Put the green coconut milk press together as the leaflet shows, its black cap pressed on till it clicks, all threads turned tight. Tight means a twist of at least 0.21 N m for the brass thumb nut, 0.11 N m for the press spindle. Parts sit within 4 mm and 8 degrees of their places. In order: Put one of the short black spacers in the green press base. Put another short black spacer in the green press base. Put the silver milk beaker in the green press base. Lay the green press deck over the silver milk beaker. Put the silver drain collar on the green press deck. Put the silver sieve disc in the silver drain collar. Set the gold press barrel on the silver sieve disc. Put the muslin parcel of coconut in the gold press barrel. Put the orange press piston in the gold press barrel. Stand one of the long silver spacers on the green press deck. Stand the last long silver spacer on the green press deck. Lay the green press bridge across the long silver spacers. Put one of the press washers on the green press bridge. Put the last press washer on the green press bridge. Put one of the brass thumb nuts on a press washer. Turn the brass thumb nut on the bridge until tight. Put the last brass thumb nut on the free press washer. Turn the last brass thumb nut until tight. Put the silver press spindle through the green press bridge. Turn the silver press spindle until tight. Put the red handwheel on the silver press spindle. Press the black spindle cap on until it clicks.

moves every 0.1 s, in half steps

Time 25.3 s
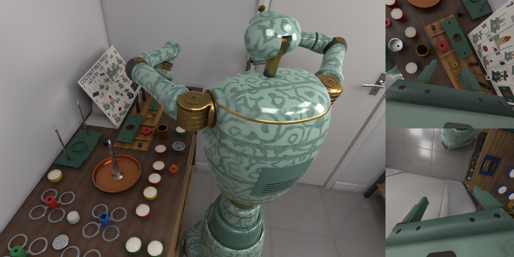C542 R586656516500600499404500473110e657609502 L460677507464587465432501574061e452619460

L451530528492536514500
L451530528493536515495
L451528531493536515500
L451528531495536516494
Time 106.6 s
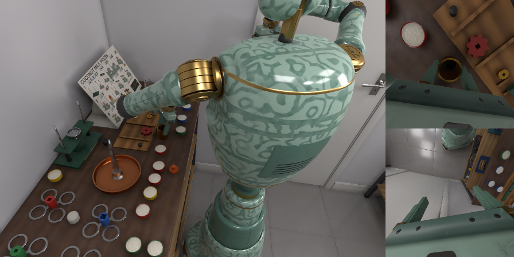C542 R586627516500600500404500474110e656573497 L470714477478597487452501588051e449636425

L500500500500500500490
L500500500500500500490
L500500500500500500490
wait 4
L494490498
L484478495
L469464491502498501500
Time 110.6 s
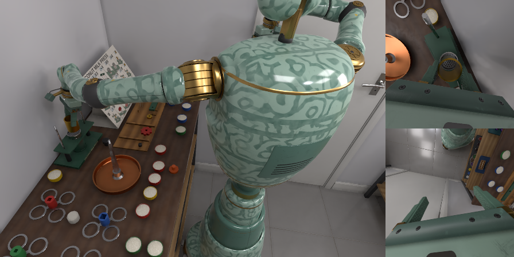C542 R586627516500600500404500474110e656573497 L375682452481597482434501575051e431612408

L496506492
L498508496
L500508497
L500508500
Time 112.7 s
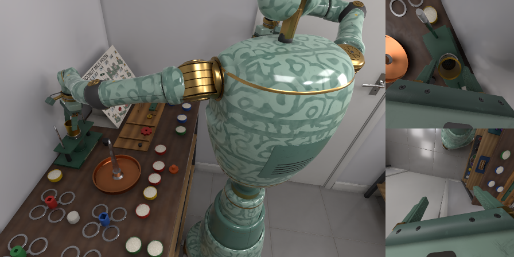C542 R586627516500600500404500474110e656573497 L374685451481597483434500575064e432613409

L505440481500496500500
L510428465499492502500
L514424445497486500500
L519432426496480502497
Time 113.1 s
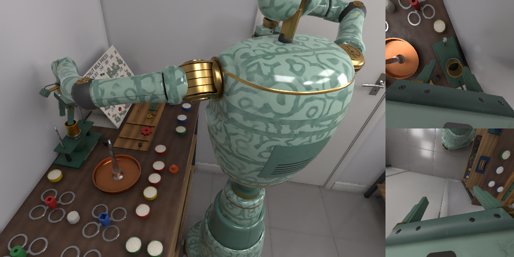C542 R586627516500600500404500474110e656573497 L376672445481596481430500571064e429605398

L524446410496476502500
L527468400496474502500
L528490398496472502500
L527516400496472499500
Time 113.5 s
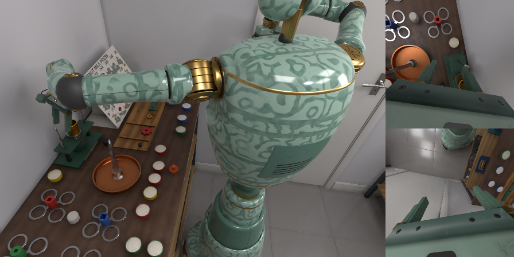C542 R586627516500600500404500474110e656573497 L382664422482595474417499555061e429591380

L527540402496474499500
R500500500 L525556406494474501497
L525562408496476502500
L525564408496476502500e506488482
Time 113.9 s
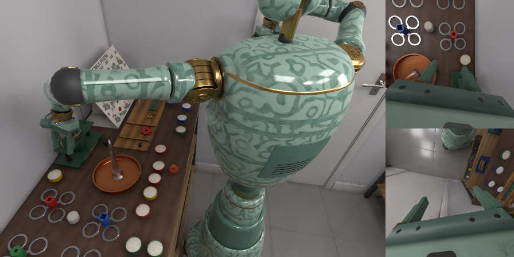C542 R586627516500600500404500474110e656573497 L387677402486594469408500539058e431584373

L527564410494476501500e505496486
L526564411496476499500e502502494
L524564410496476499500e501508496
L523562411496476502497e499510502
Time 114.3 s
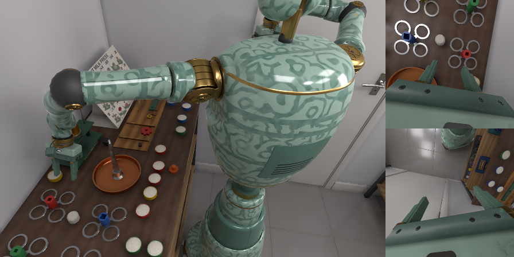C542 R586627516500600500404500474110e656573497 L392689385492593464403501524058e431584371

L524564413496476502500e496520505
L525560416494478501500e495524509
L522554426497480500500
L519544439497484500500
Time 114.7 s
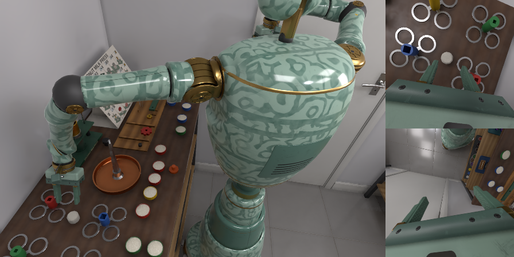C542 R586627516500600500404500474110e656573497 L397703366498592460400500506055e431589373

L513530457497490500500
L507514475497494500500
L505506491
L501500498
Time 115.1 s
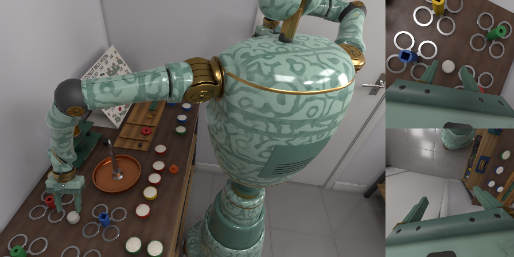C542 R586627516500600500404500474110e656573497 L399706361499591459400500502055e430592374

hold
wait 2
L500506500
L500516500
L500528500
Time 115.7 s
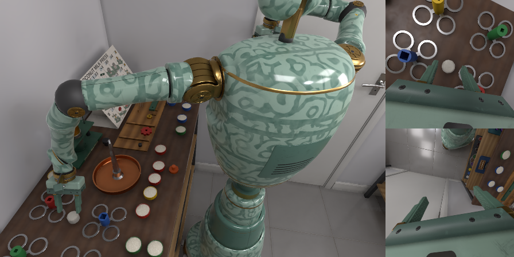C542 R586627516500600500404500474110e656573497 L398708361499591459400500502055e430593375

L500536500
L500536500
L500530500
L500518500
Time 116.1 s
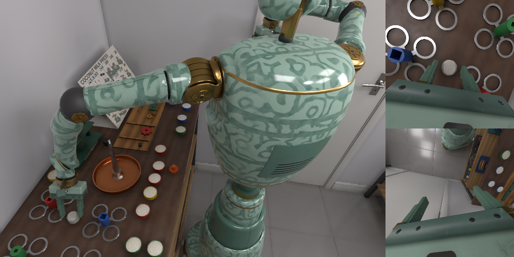C542 R586627516500600500404500474110e656573497 L398715362499591459400500502055e430600377

L500508500
L500502500
hold
L500500500501500498497
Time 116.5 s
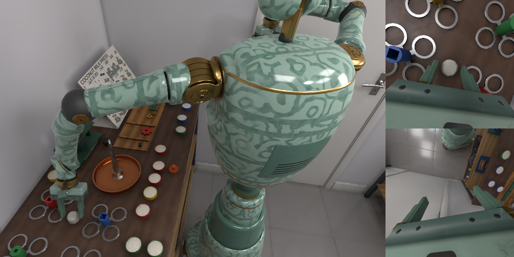C542 R586627516500600500404500474110e656573497 L398716362499591459400500502055e430601378

hold
L501500498500500500497
hold
L500498500500500500497
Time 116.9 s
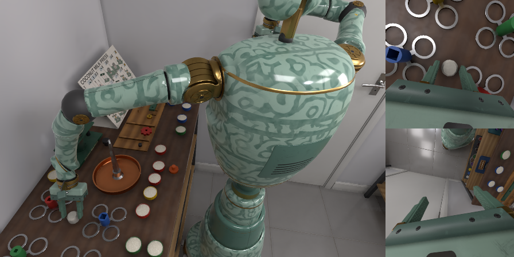C542 R586627516500600500404500474110e656573497 L398716362500591459400500502049e430601378

L500498500
L500498500500500500497
hold
L500500500500500500497
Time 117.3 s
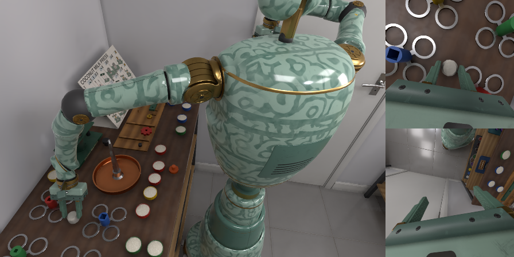C542 R586627516500600500404500474110e656573497 L398716362500591459400500502043e430601378

hold
L500500500500500500497
hold
L500500500500500500497
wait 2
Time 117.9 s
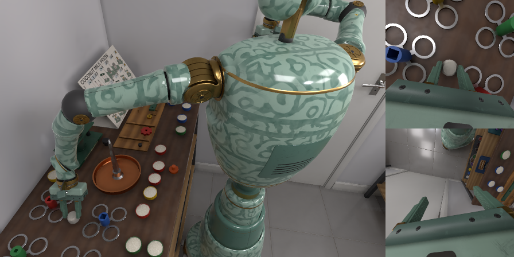C542 R586627516500600500404500474110e656573497 L398716362500591459400500502037e430601378

hold
L500490507500502500500
L498480516500504500500
L494466531500508500500
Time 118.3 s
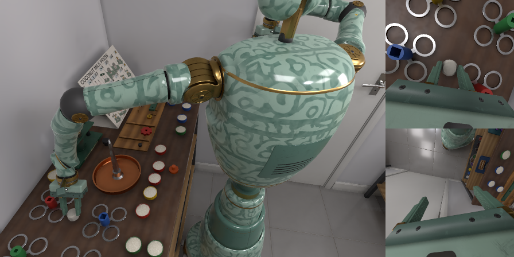C542 R586627516500600500404500474110e656573497 L398714363499591459400500503037e430600377

L491456544500510500500
L489446560500514500500
L485442575500516500500
L482442585500520500500
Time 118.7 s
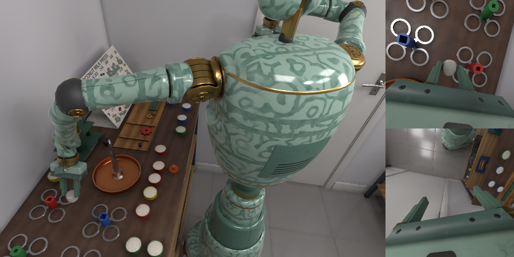C542 R586627516500600500404500474110e656573497 L395702378494591459401500515037e430593376

L480444591500522500500
L480448598500522500500
L479450600500522500500
L480452601500522500500
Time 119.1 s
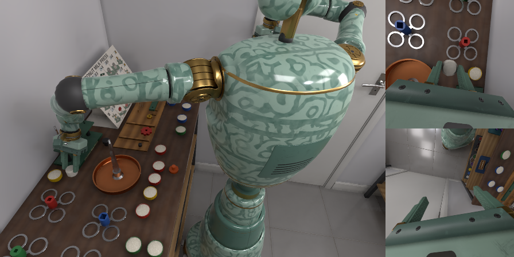C542 R586627516500600500404500474110e656573497 L391692396488591461404501529037e430592377

L480452598500522500500
L480452598500522500500
L479452600500522500500
L480452601500522500500
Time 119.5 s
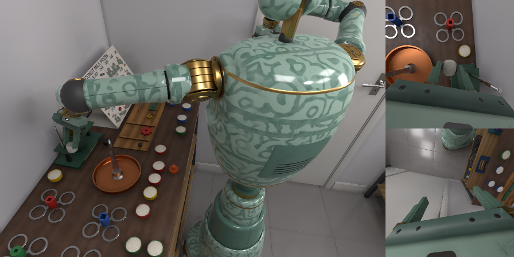C542 R586627516500600500404500474110e656573497 L386681420482591463411501546037e428597384

L480454601500522500500
L480458598502522501500
L480466595502522501500e501520564
L484474583500520500500
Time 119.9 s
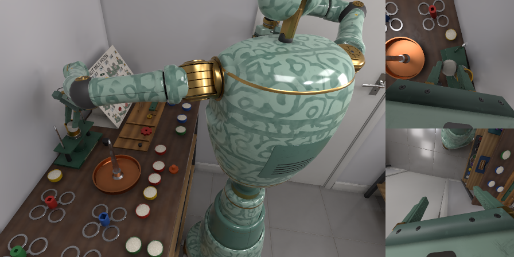C542 R586627516500600500404500474110e656573497 L382673441477592467420501560037e428603396

L486482570499516502500
L491490548500512503500
L494496531502508501500
L496498515
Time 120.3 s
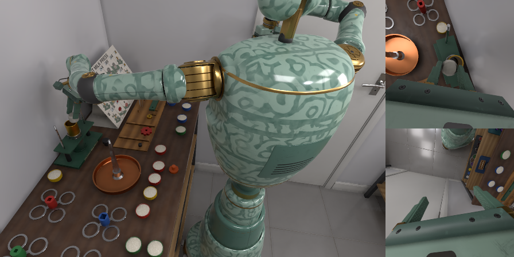C542 R586627516500600500404500474110e656573497 L380671451474591469425501566037e429606406

hold
hold
hold
L494500498
L486502499
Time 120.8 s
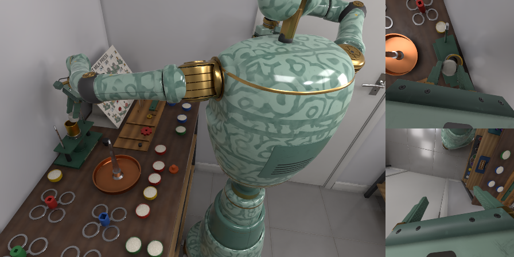C542 R586627516500600500404500474110e656573497 L379671451474591469425501566037e429606407

L479504501
L474506500
L480510500499502502500
L490512500
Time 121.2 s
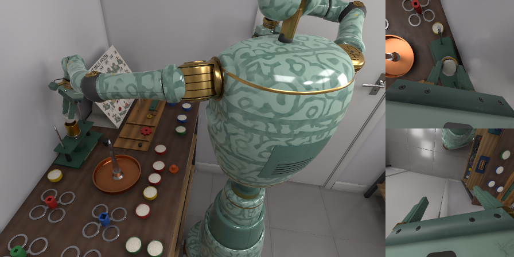C542 R586627516500600500404500474110e656573497 L374673451474591469425501566037e430607411

L496512499
L498512499502500501500
L500512500
L501510498
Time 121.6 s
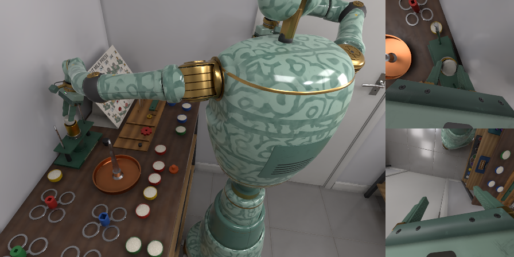C542 R586627516500600500404500474110e656573497 L374675451473591469425500567037e431609412

L501508498
L500506500
hold
hold
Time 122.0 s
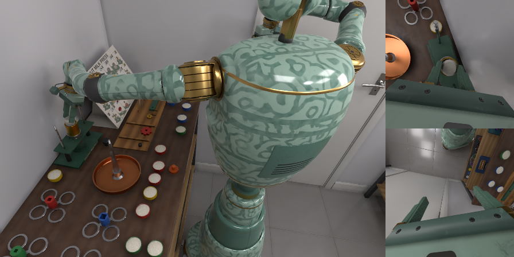C542 R586627516500600500404500474110e656573497 L374677451473591470425500567037e431609412

hold
L501508498
L501518498
L501520498
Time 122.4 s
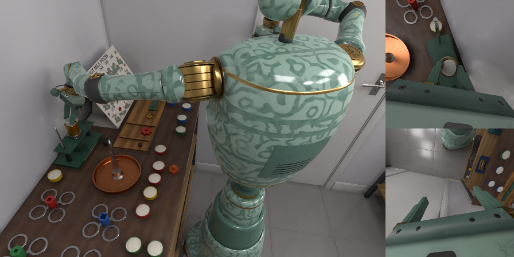C542 R586627516500600500404500474110e656573497 L374680451473591469425500567037e432610413

L500512500
L500504500
hold
hold
L500500500500500500513
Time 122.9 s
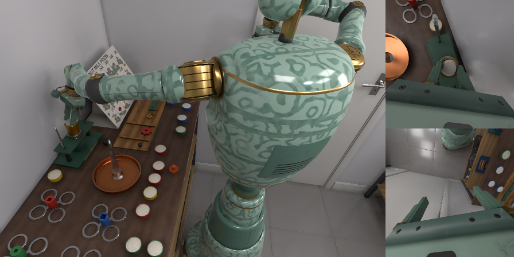C542 R586627516500600500404500474110e656573497 L374681451473591469425500567037e432611413

hold
hold
hold
L507496498500498500500
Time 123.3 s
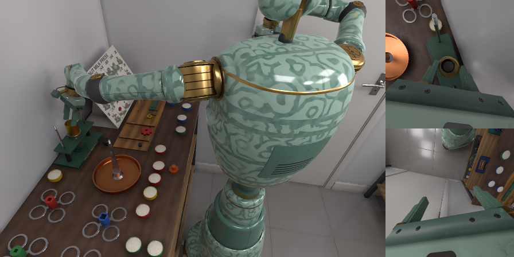C542 R586627516500600500404500474110e656573497 L374681451473591469425500566050e432611414

L514490495
L530488490501494498500
L555490484502490497500
L580496478504486495496
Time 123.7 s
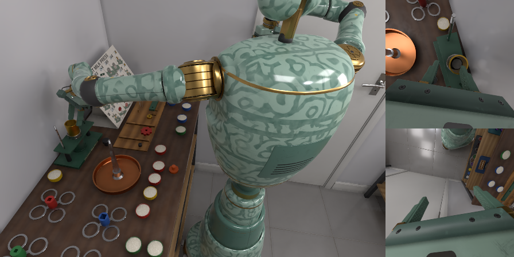C542 R586627516500600500404500474110e656573497 L380679450475592469423500563050e430609407

L598506475504484495500
L606518471504480495500
L609526470505480494500
L610530471506480495497
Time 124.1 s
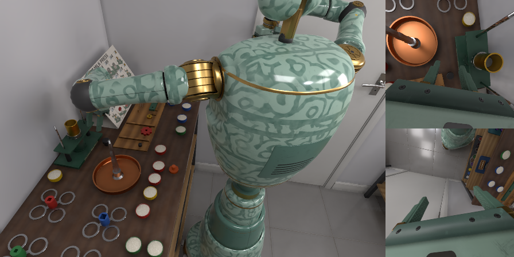C542 R586627516500600500404500474110e656573497 L404683443482594470414500552043e428605395

L610532471506480495500
L610532471505480494500
L610532471505480494500
L608532472505480496496
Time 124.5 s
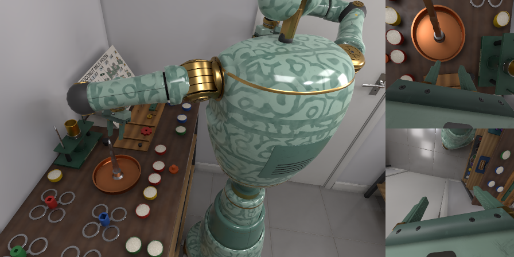C542 R586627516500600500404500474110e656573497 L427690437488595472408500539039e428603390

L608532472505480496500
L610532471506480495500
L609532473506482495500
L608532472505482496497
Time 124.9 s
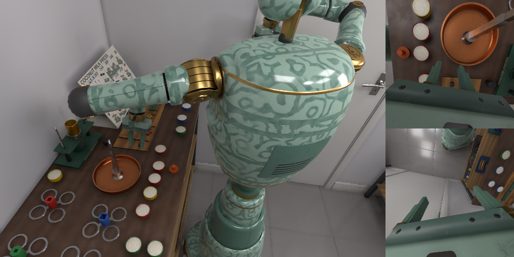C542 R586627516500600500404500474110e656573497 L450697431493597475403500526036e429605389

L606530473507480498500
L606530473507480498500
L606530473507482498500e510540520
L602530473506482499496
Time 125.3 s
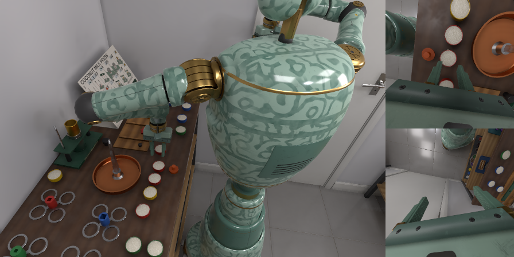C542 R586627516500600500404500474110e656573497 L470702426497598478401500514036e431613391

L591526477506484499500
L575522482504486498500
L553514488504490498500
L529508492
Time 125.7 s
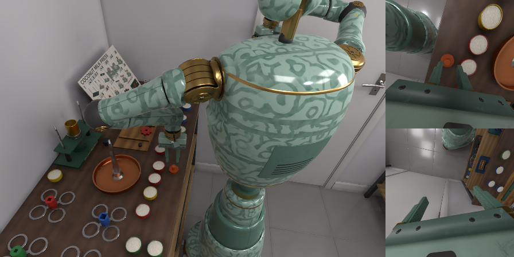C542 R586627516500600500404500474110e656573497 L487707422499598482400500503032e434622394

hold
L503500500
hold
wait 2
L498506499500498500500
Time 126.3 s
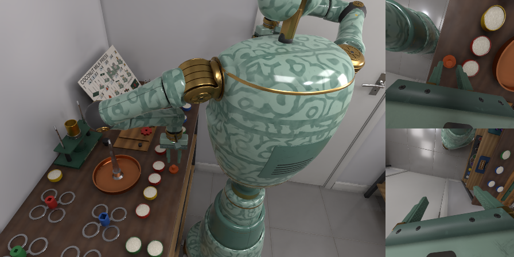C542 R586627516500600500404500474110e656573497 L487708422499598482400500503032e434623395

L498516499
L498526499
L498532499
L500532497
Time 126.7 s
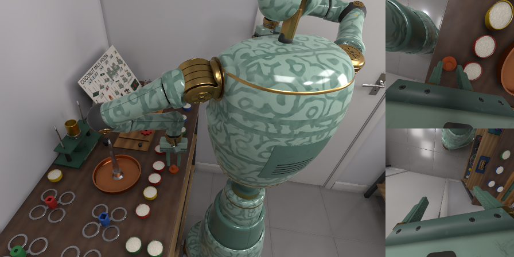C542 R586627516500600500404500474110e656573497 L487714422500598481400500502032e435625395

L498526499
L498516499
L500508500
hold
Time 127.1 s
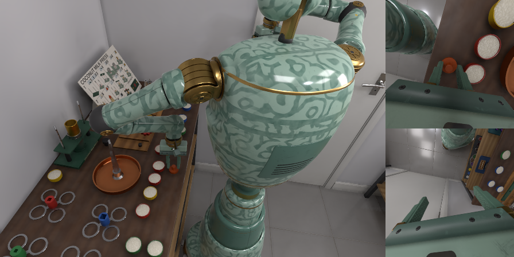C542 R586627516500600500404500474110e656573497 L487717422499598482400500502032e436627395

hold
L501500498500500500468
hold
hold
